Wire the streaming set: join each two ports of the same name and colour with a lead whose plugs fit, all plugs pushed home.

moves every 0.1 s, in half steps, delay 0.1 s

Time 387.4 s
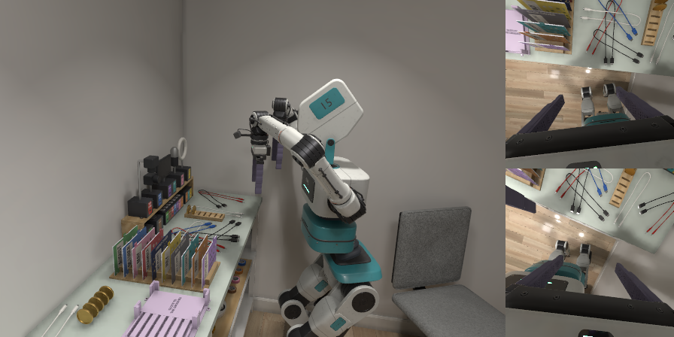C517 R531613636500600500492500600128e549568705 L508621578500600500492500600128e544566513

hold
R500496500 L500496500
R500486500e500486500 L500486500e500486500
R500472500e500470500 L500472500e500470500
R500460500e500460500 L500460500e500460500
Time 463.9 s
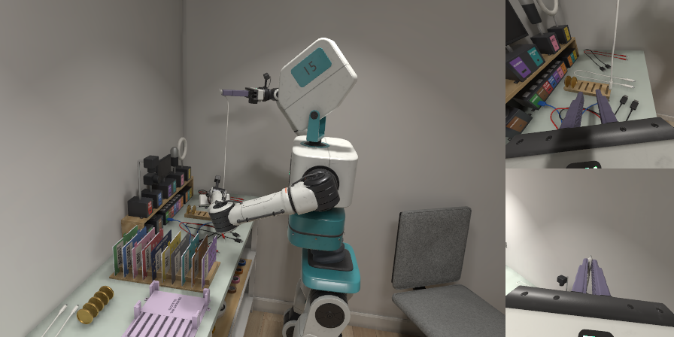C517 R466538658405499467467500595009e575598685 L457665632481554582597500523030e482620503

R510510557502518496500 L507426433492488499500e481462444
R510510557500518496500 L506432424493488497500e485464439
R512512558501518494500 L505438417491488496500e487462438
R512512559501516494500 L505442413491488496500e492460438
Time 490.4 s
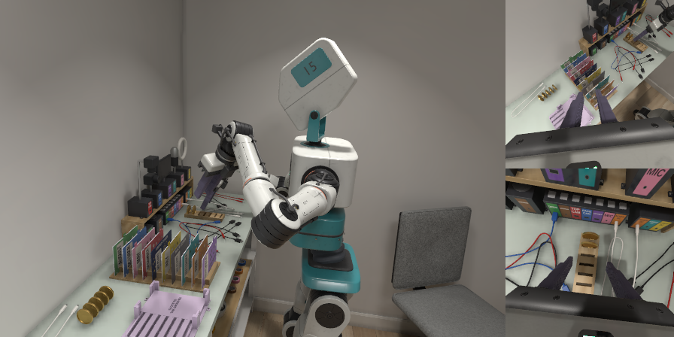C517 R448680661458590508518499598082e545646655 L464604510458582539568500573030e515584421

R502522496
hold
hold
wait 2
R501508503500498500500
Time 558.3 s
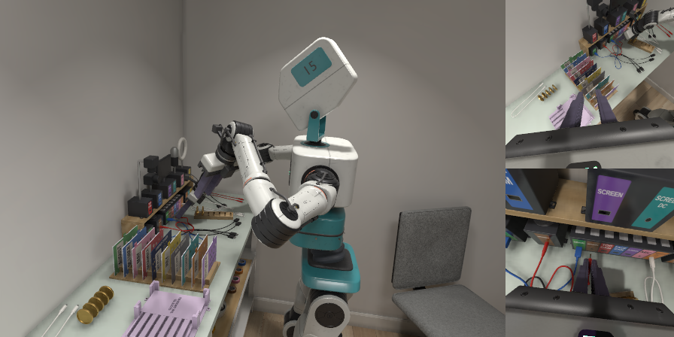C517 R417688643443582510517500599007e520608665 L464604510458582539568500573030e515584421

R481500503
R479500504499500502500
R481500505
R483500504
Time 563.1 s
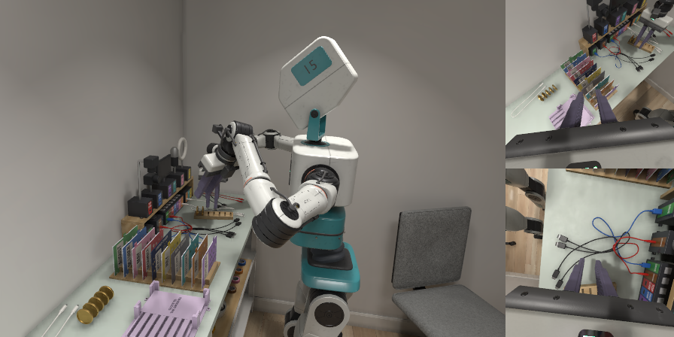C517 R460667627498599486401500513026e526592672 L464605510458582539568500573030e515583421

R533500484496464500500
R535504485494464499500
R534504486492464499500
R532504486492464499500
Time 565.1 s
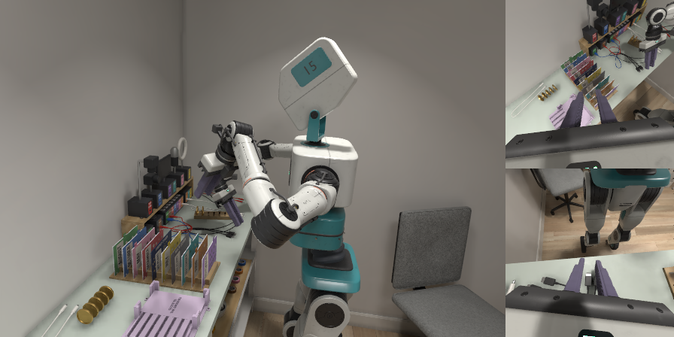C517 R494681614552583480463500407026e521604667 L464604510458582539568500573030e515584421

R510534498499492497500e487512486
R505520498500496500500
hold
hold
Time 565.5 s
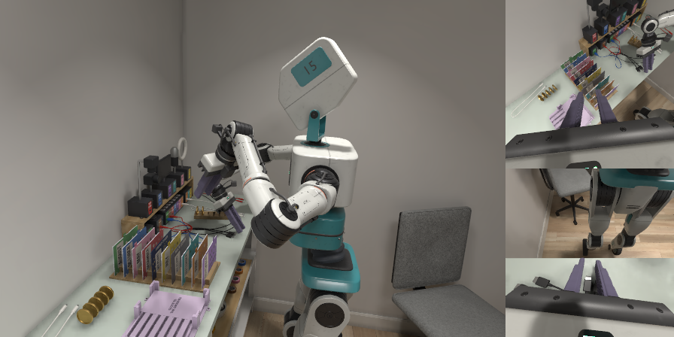C517 R496687613555581482469500405026e519607664 L464604510458582539568500573030e515584421

hold
R496500500
R493504501
R493508501
R494510499
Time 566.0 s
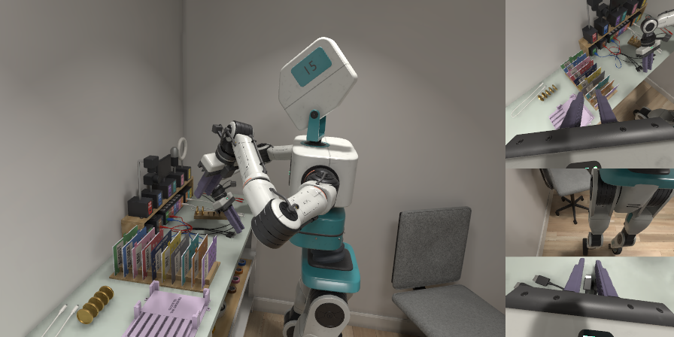C517 R495688614555582482469500405026e518608663 L464604510458582539568500573030e515584421

R492508499
R491508501499500502500
R493508501
R497508501
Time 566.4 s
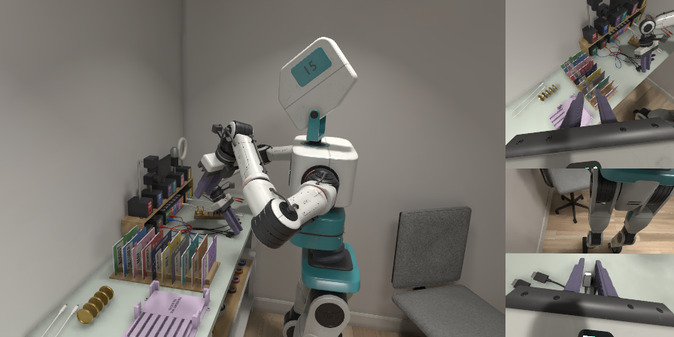C517 R493690614554582482469500405026e517609662 L464604510458582539568500573030e515584421

R500506500
R501506498
R501506498
R500508500
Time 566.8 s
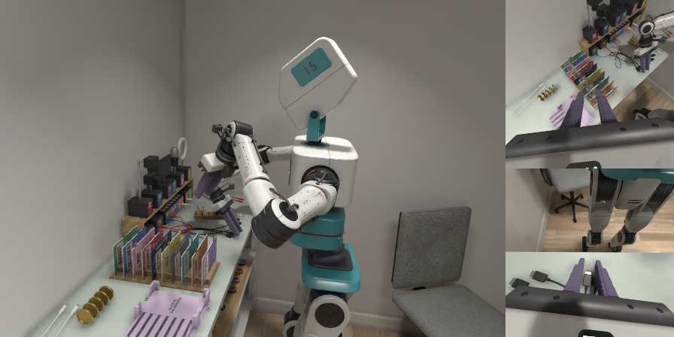C517 R493691614554582482469499405026e517609662 L464604510458582539568500573030e515584421

R500508500
R500506500
R500506500
R500506500
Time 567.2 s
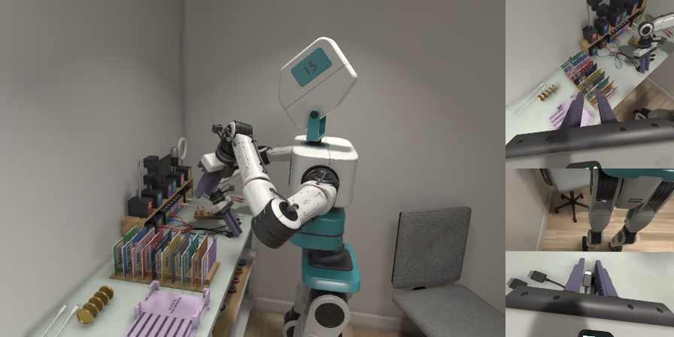C517 R493693614554582482469500405026e517610661 L464604510458582539568500573030e515584421

R500510500
R500500500
hold
hold
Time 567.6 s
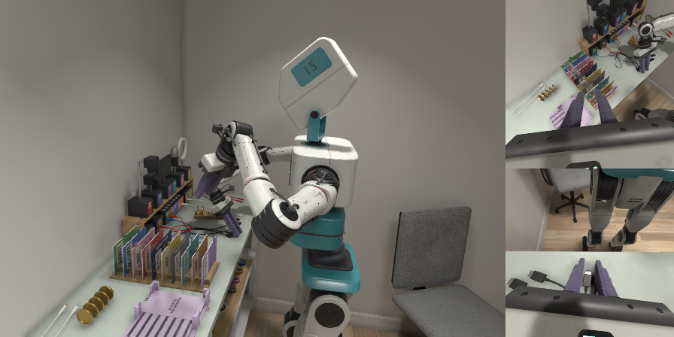C517 R493693613554582482469500405026e517610661 L464604510458582539568500573030e515584421

hold
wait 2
R495500502
R487500505
R480500507
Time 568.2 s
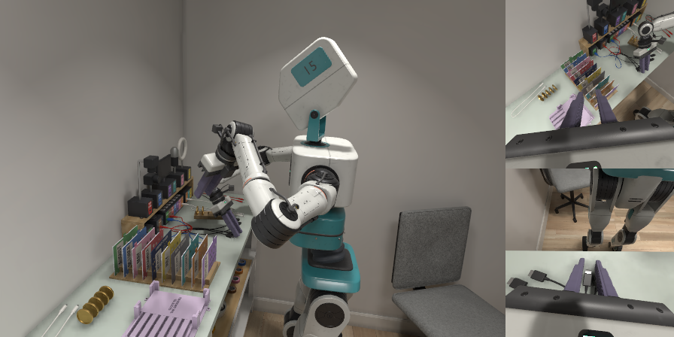C517 R492693614554582482469500405026e517610661 L464604510458582539568500573030e515584421

R477500508
R475500509
R475500509
R475500507
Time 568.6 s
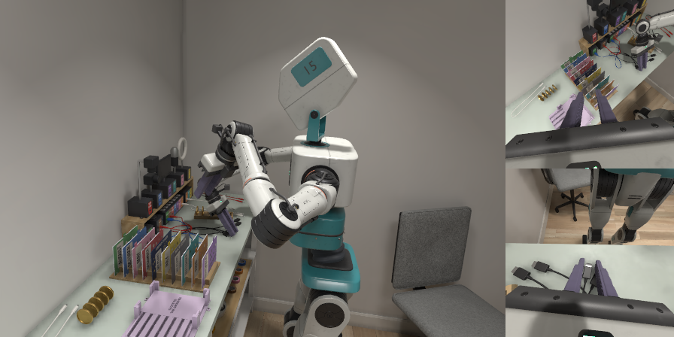C517 R487693616554582482469499405026e514611658 L464604510458582539568500573030e515584421

R480500507
R487500505
hold
hold
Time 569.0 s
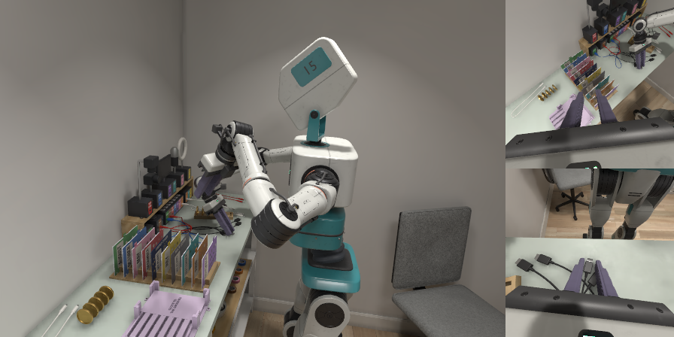C517 R484693617554582482469499405026e512611656 L464604510458582539568500573030e515584421

hold
R497500503
R491500505
R489500506
R491500507
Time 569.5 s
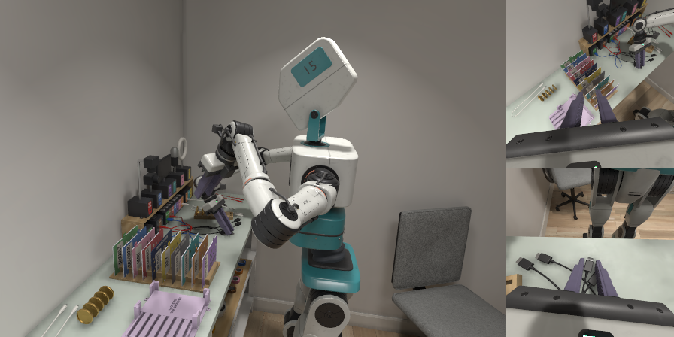C517 R483693617554582482469499405026e512611655 L464604510458582539568500573030e515584421

R494500504
hold
hold
hold
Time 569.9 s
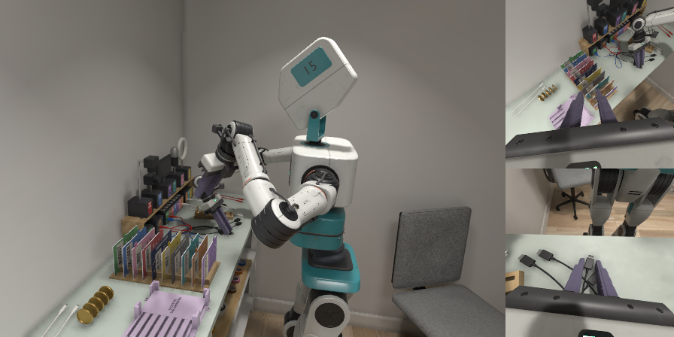C517 R481693618554582482469499405026e511611654 L464604510458582539568500573030e515584421

hold
R501502503500500500474
hold
hold
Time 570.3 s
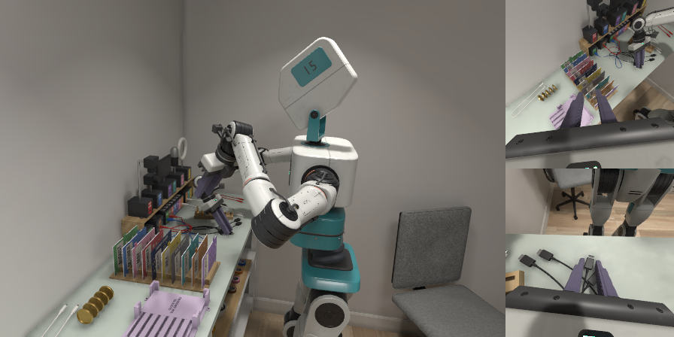C517 R481693618554582482469499405026e511611654 L464604510458582539568500573030e515584421

hold
hold
hold
R500498500
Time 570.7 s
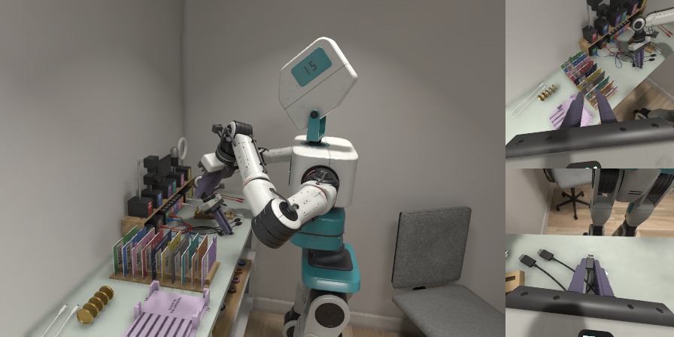C517 R482693618554582482469500405018e511611654 L464604510458582539568500573030e515584421

R498490499
R496478498502504501500
R494466493502510505500
R491460490503518508500
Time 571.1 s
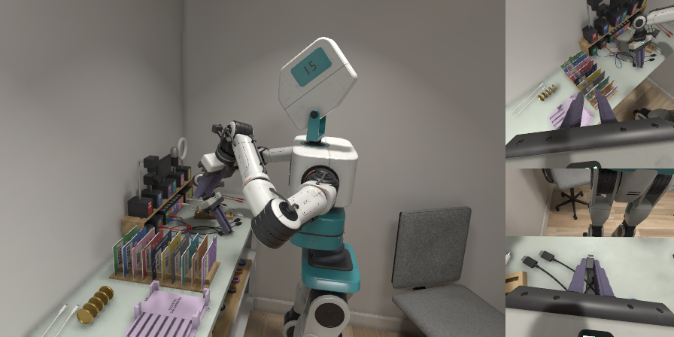C517 R481690618553583482467500406018e511610655 L464604510458582539568500573030e515584421

R485468489504526511500e520472530
R481478488505532513500
R481484489508534512500
R481488489508534512500
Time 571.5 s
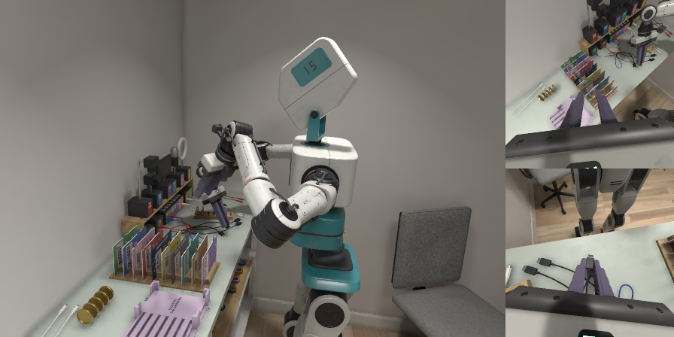C517 R477683615539589475445500416018e517604663 L464604510458582539568500573030e515584421

R478488491508532512500
R478488491510532513500
R477490492511534511500
R478492495509534508500
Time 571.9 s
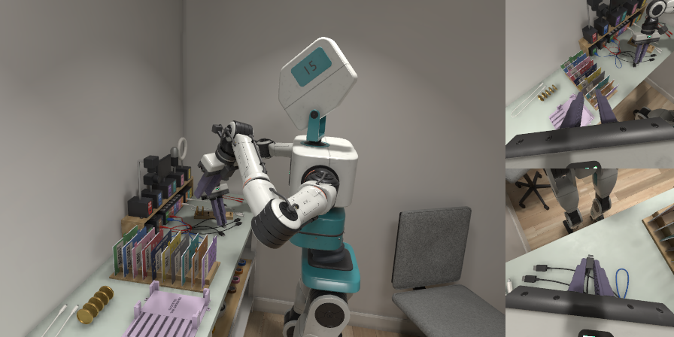C517 R472680613524593474426500433018e520602667 L464604510458582539568500573030e515584421

R477492497509534508500
R475492498510536507500
R475494502510536507500e499488502
R474494504510534507500e497484501
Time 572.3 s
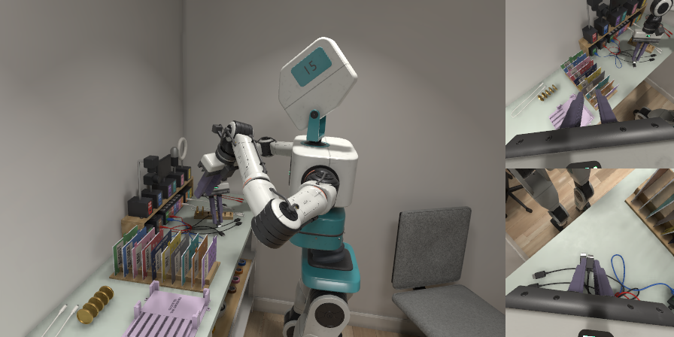C517 R468679613513596475412500452018e522601668 L464604510458582539568500573030e515584421

R476496505509534504500
R475496507510536502500
R476496509508536501500
R478498510507536503500
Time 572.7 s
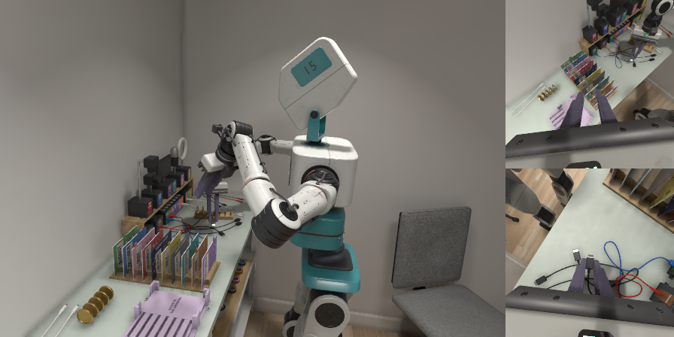C517 R462678614505598480403500477018e521598668 L464604510458582539568500573030e515584421

R477498512506536502500
R479498513504536500500
R478498515504536500500
R478500515504536502500
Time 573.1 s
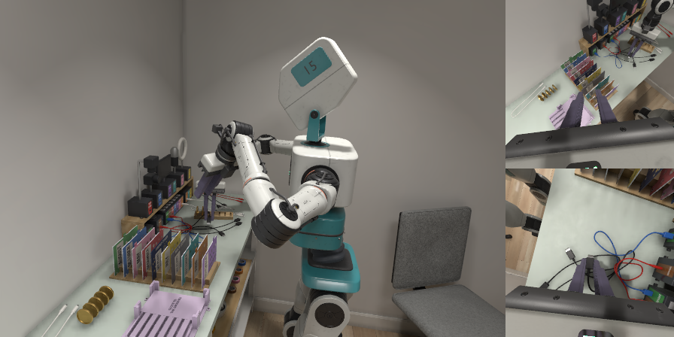C517 R457677617499599484400500505018e521598668 L464604510458582539568500573030e515584421

R478500515502538501500
R480500515500538500500e498496499
R480500515497536501500e505494504
R482500516497536503500
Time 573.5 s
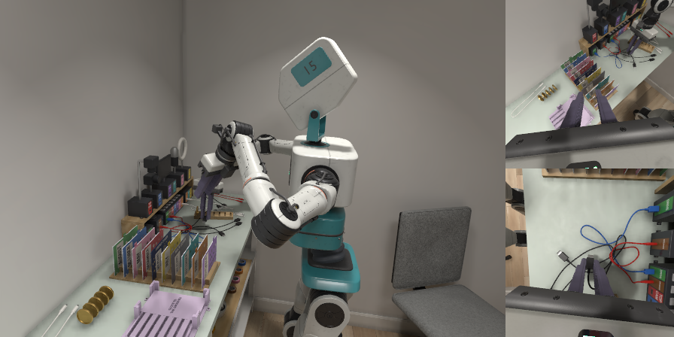C517 R453677620494599486406499533018e520597667 L464604510458582539568500573030e515584421

R482502516495536502500
R482502516495536502500
R481500518494536504500
R481500518493536506500
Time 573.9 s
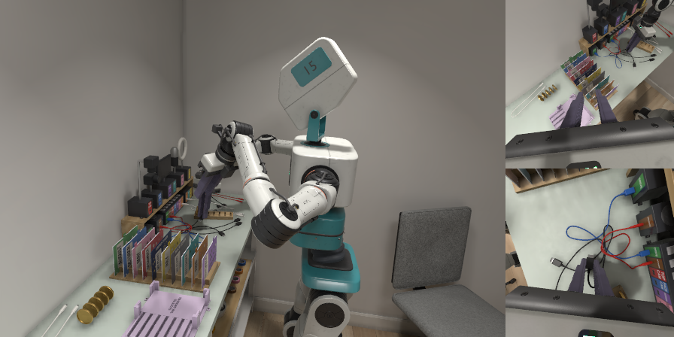C517 R449678624488598484419500558018e522598669 L464604510458582539568500573030e515584421

R483500519492536508500
R484500517494534508500
R484498517494534508500
R483498519493534510500
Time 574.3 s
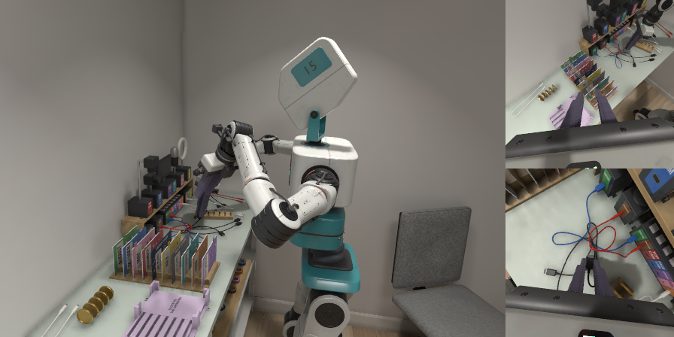C517 R445678628479596484437499578018e525599671 L464604510458582539568500573030e515584421

R483500519493534512500e517498512
R483500519493534512500e519496512
R482498521494534513500
R484498522494534515500
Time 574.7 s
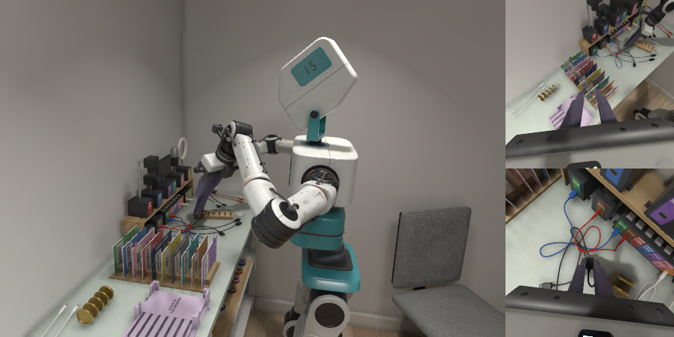C517 R441677632466593486460499592018e529599674 L464604510458582539568500573030e515584421

R484498522496534515500
R484498522496534515500
R484496522497532516500
R485498524499532517500
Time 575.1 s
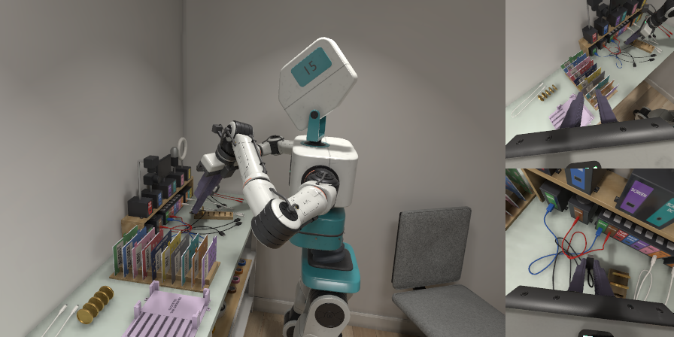C517 R437677637453588493485499599018e533600676 L464604510458582539568500573030e515584421

R484498526499534517500
R479500528499532517500
R468510539501526513500
R457524545501520509500
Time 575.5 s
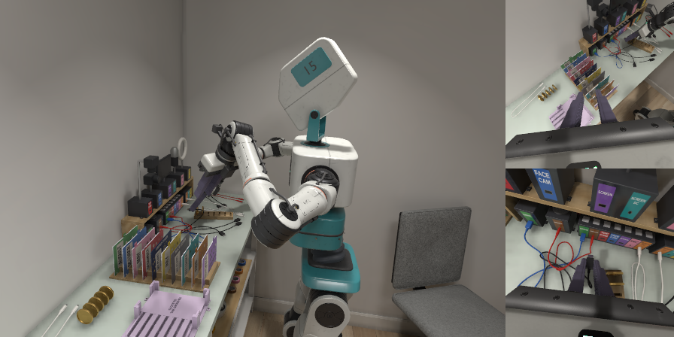C517 R433677643442581506509499600018e535602676 L464604510458582539568500573030e515584421

R444538539499512506500e468518478
R437546530e457520468
R447538517e461518470
R465526507e471514477
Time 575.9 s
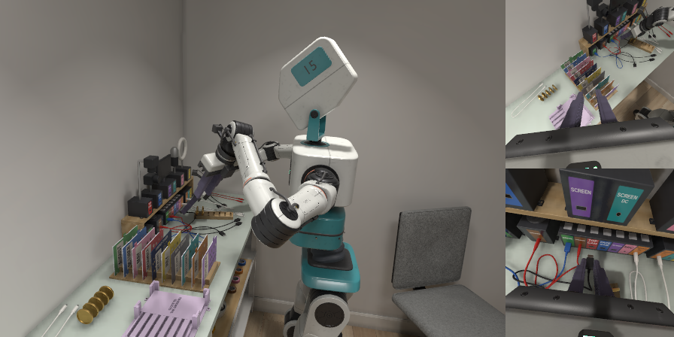C517 R421685651440579510516500599018e528606672 L464604510458582539568500573030e515584421

R481512503e486508487
Re495502496
hold
hold
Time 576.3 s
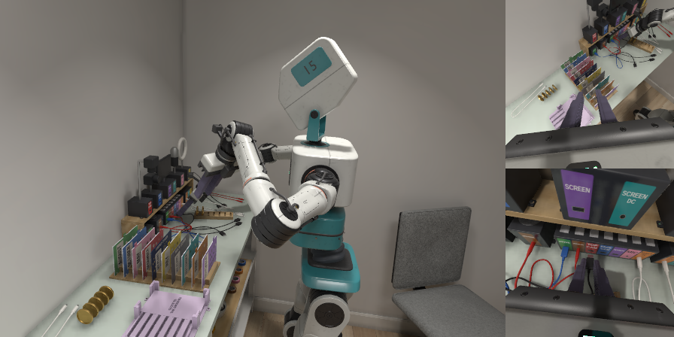C517 R417688651440579510516500599018e525608668 L464604510458582539568500573030e515584421

hold
R496500500500502504500
R490502502501502509500
R488504502502500510500
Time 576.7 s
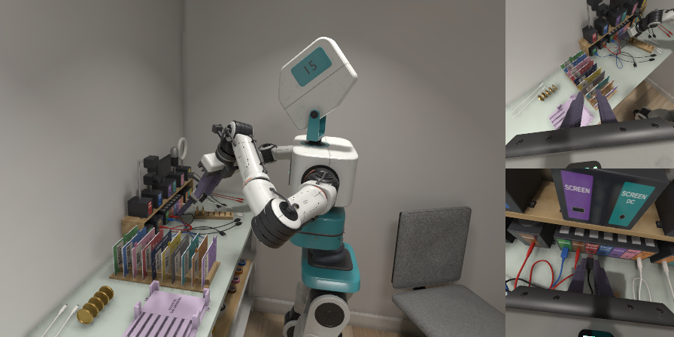C517 R417688651438578511517500599018e525609668 L464604510458582539568500573030e515584421

R488502502502500510500
R489500500
R491500501
R491500501
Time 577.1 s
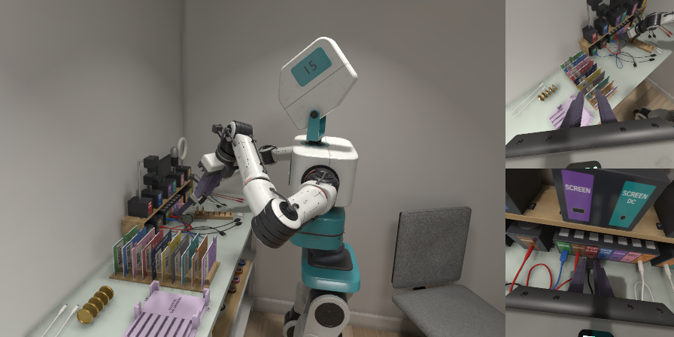C517 R414688652434574511517500599018e525611668 L464604510458582539568500573030e515584421

R491500501
R490498502
R490498502
R488498502
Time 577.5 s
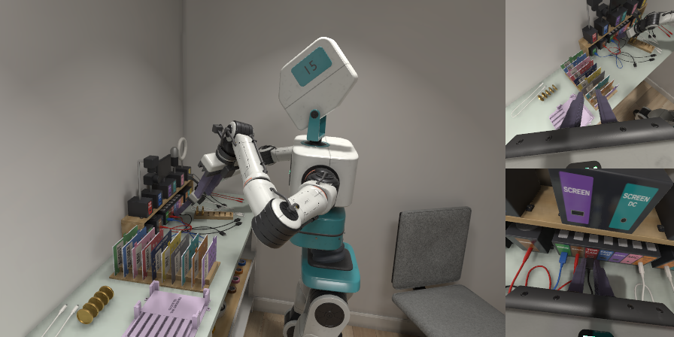C517 R413689652435575511517500599018e524611667 L464604510458582539568500573030e515584421

R486498503
R484498502
R500502500500500500500
R503500499499500502500
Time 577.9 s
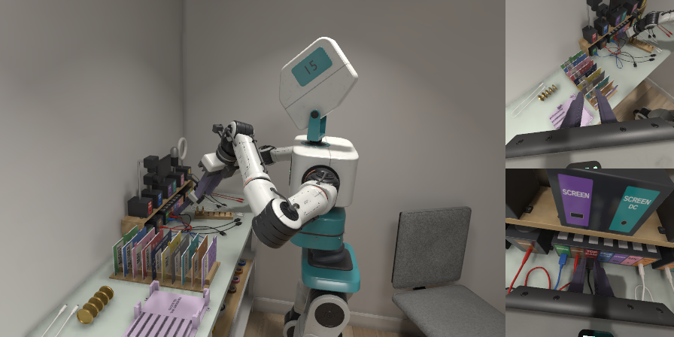C517 R412688652435575511517500599018e523611666 L464604510458582539568500573030e515584421

hold
hold
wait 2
R496498498501498503500
R492496499
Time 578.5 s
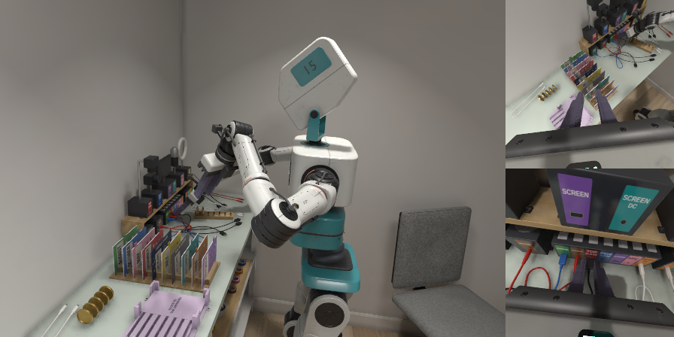C517 R412689652434575511517500598018e523611667 L463604510458582539568500573030e515584421

R487494501500498504500
R480492502499498506500
R473490502501498509500
R469488502501498509500
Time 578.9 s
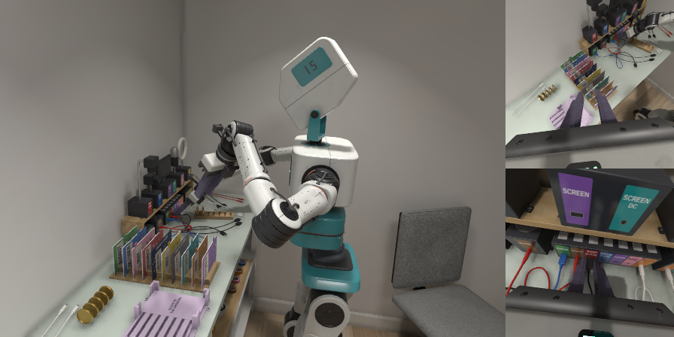C517 R412689652433574511516500599018e523611666 L464604510458582539568500573030e515584421

R466486503501498509500
hold
R477490503501498509500
R488494502502500505500
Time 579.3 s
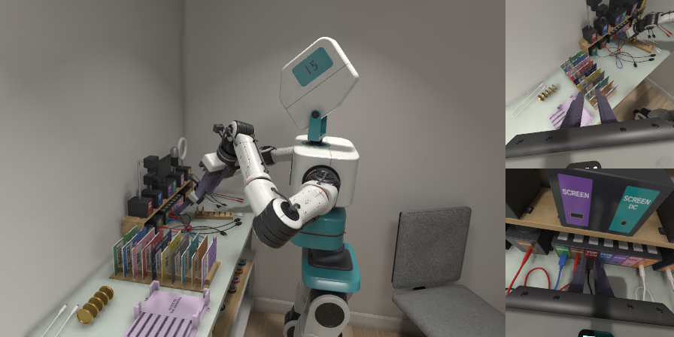C517 R412689652434574511516500599018e523611666 L464604510458582539568500573030e515584421

R498496499501500503500
R503498499500500500500
R505500498
hold
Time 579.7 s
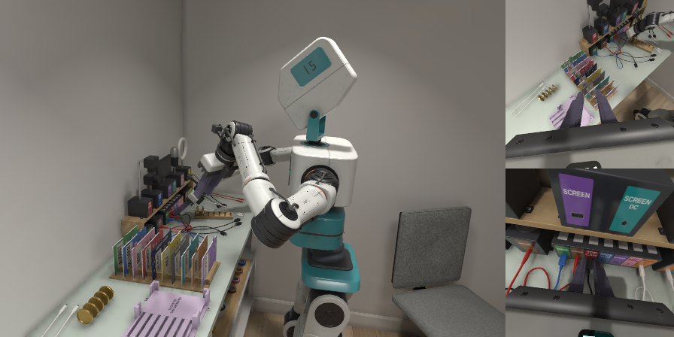C517 R412689652434574511516500599018e523611667 L463604510458582539568500573030e515584421

hold
R503498499500500500510
R503496499500500500505
R508490497
R517478496
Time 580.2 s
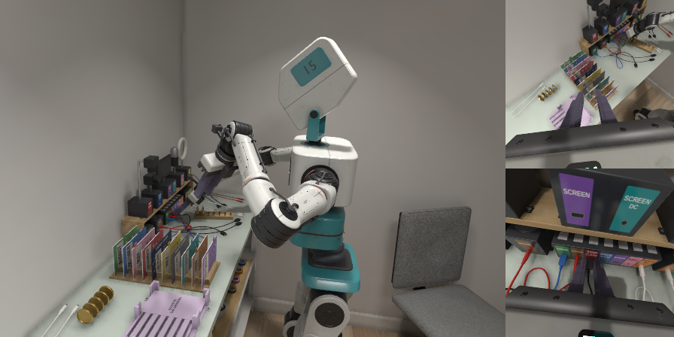C517 R412688652433574511516500599023e524612666 L463604510458582539568500573030e515584421

R532466496501496498500
R540462493500490496500
R540464489498482490500
R539470486499474487500e523462523
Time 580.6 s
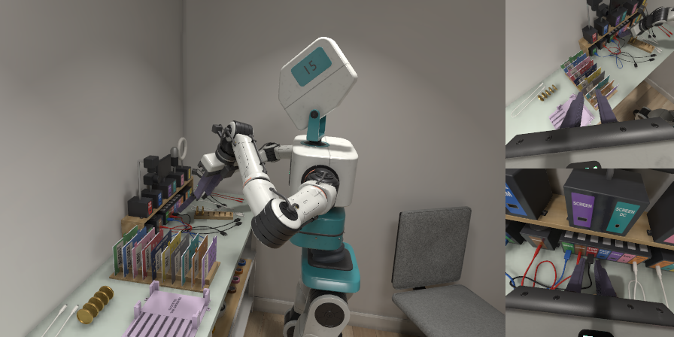C517 R419681651435575508511500599023e529608671 L464604510458582539568500573030e515584421

R533476484500468485500e514462517
R529482484501466483500
R529486484501466483500
R529486484503466484500
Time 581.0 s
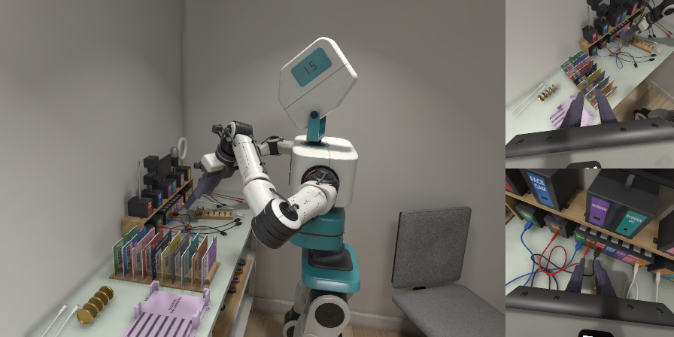C517 R426676647444582493487499599023e533600675 L464604510458582539568500573030e515584421

R529486484504466485500
R529486484504464485500
R530488485504464486500
R531488483505464489500
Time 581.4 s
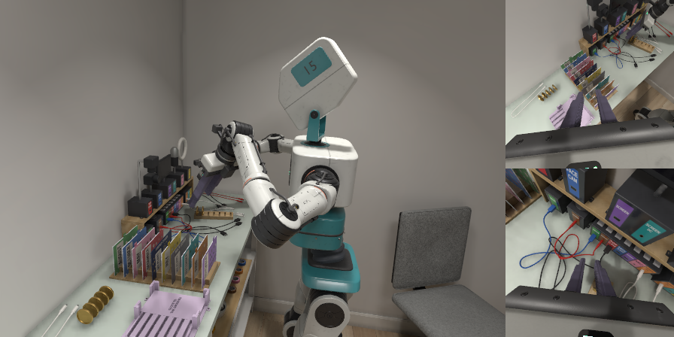C517 R434672643458589481458500591023e533597676 L464604510458582539568500573030e515584421

R531490483507466490500
R529490482507466490500
R529490482507464490500
R531490483508462492503
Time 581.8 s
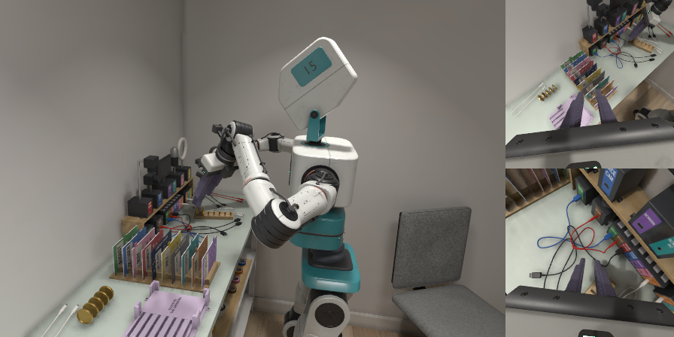C517 R440670640469592477438499579023e532597676 L464604510458582539568500573030e515584421

R532492481507462494500e498490499
R533494479504464495500e498492499
R531494478504464495500e496492498
R531496478503464497500
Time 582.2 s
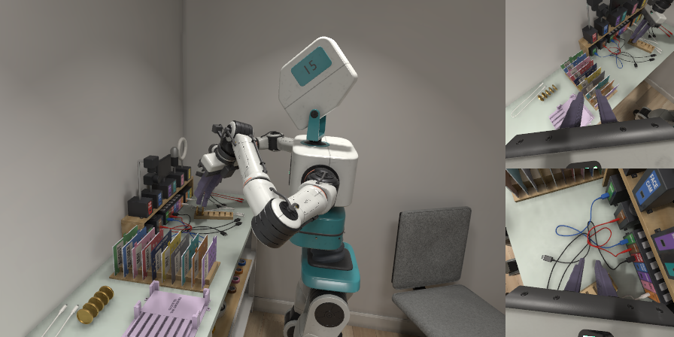C517 R447668636480594474419499558026e531595675 L464604510458582539568500573030e515584421

R531496478503462499500
R531498478501462498500
R531500478498464499500
R529502478497464501500
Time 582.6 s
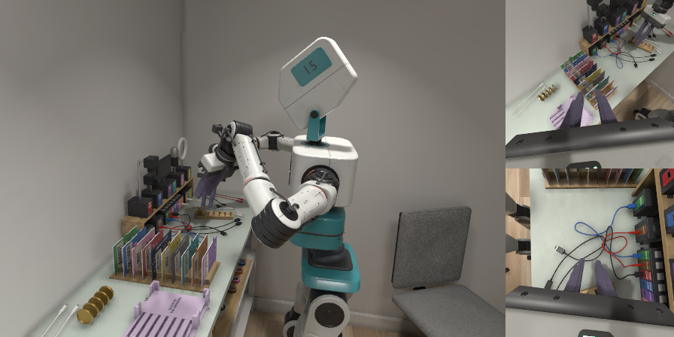C517 R453668631489595471405499533026e531595675 L464604510458582539568500573030e515584421

R531504478497462501500
R531506478496462500500
R529506478494464499500
R527508477492464499500
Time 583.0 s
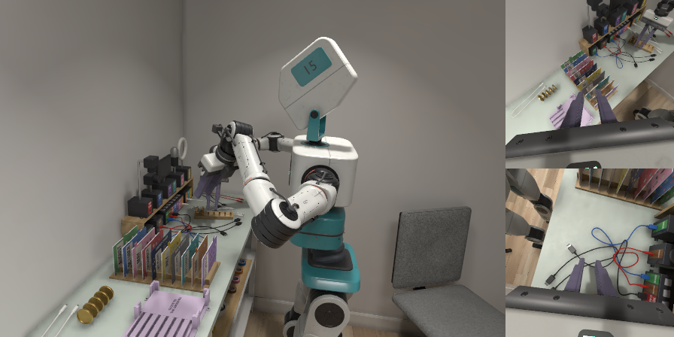C517 R460669626498594466400499505026e532596676 L464604510458582539568500573030e515584421

R529514478492464499500
R527516479490464498500e490504493
R526516481490464498500e484504491
R522518483491466496500e483512488
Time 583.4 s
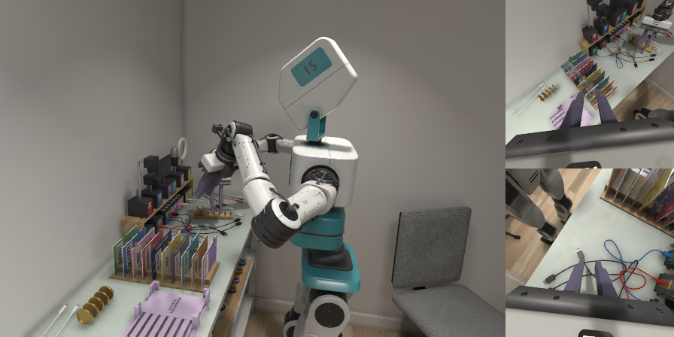C517 R466672621509591460403499477026e530598674 L464604510458582539568500573030e515584421

R522522483489466495500
R522524485489464495500
R520526489490464493500
R517528490490466493500
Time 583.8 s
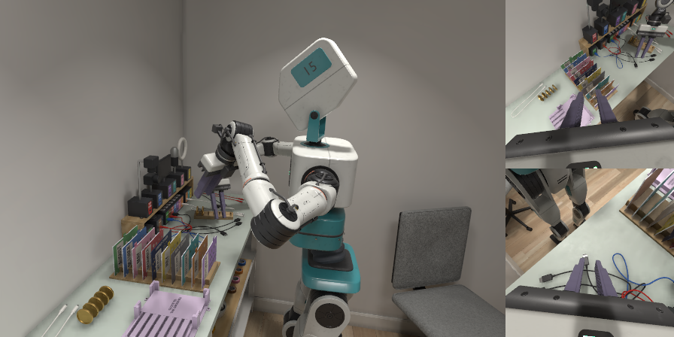C517 R472677618525587457414500449026e524603670 L464604510458582539568500573030e515584421

R515536491490468493500
R514544493492472494500
R509542495495482496500
R505534498499492497500
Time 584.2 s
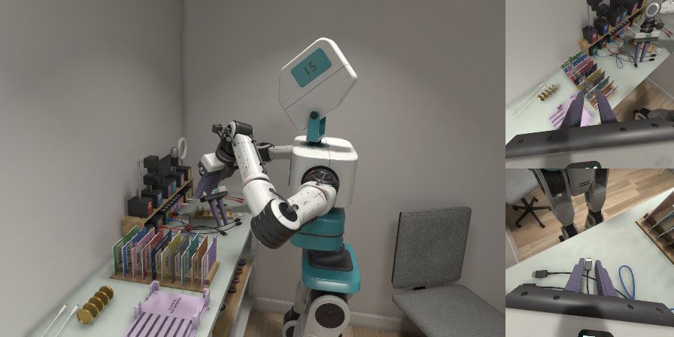C517 R475685616537583458426500433026e519607665 L464604510458582539568500573030e515584421

R502518501500496500500
hold
hold
hold
R500502500
